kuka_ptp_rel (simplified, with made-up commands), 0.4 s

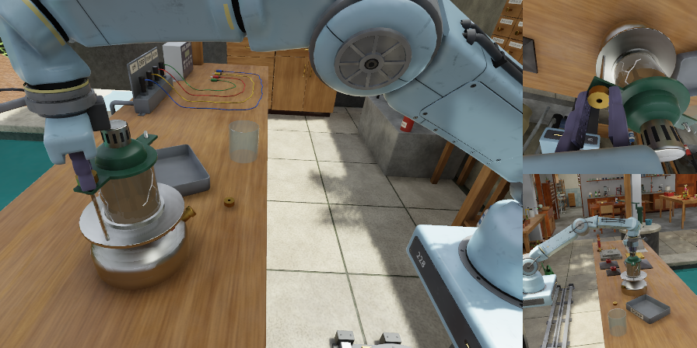R joints -12 57 -33 46 -3 99 108, 739 10 233, 1 0 -100, 51 -86 0, 23. Torso joints 577. Base. Camera 504 343 460, -1 -84 -55, -100 -2 5

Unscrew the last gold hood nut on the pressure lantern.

PTP_REL {A1 3.23, A2 -0.04, A3 10.50, A4 -3.06, A5 -8.79, A6 0.29, A7 -42.68}
GRIP(14.0)
